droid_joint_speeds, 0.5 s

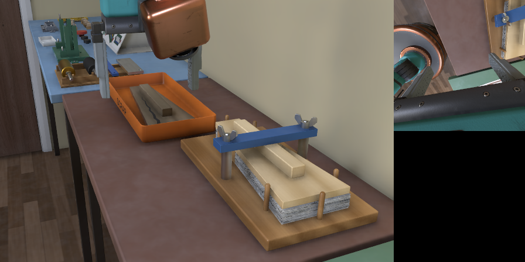R joints -19 -13 109 0 84 109, 493 150 212, 0 0 -100, 100 0 0, 110. Camera 389 -408 389, 27 88 -40, 96 -29 0

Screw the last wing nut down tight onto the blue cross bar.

done
